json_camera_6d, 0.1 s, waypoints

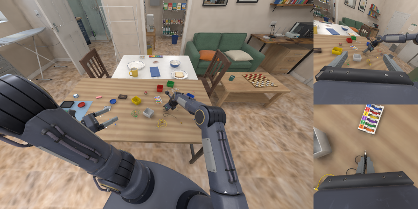R 85 34 907, -28 37 88, 75 -49 45, 6. L -250 53 568, 73 -40 56, 68 34 -65, 110. Base. Camera 717, 0 -67 -75
{"right": {"position": [0.085, 0.034, 0.907], "rotation": [-0.603, -0.786, 0.138, 0.746, -0.495, 0.445], "gripper": 0.006}, "left": {"position": [-0.250, 0.053, 0.568], "rotation": [-0.072, -0.854, -0.516, 0.682, 0.335, -0.650], "gripper": 0.110}, "base": [0.000, 0.000, 0.000]}

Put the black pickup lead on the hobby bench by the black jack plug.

{"right": {"position": [0.085, 0.034, 0.906], "rotation": [-0.597, -0.790, 0.141, 0.752, -0.490, 0.441], "gripper": 0.028}, "left": {"position": [-0.250, 0.053, 0.568], "rotation": [-0.072, -0.853, -0.517, 0.682, 0.336, -0.649], "gripper": 0.110}, "base": [0.000, 0.000, 0.000]}
